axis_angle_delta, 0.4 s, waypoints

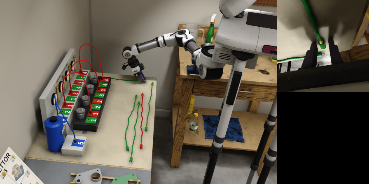R 668 -236 17, -50 -13 -86, 25 -97 0, 26. Base. Camera 166 1473 1087, 25 -80 -55, -94 -33 5

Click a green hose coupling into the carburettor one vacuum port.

position: 0.0 0.0 0.0; gripper: 0.0
base: 0.0 0.0 0.0
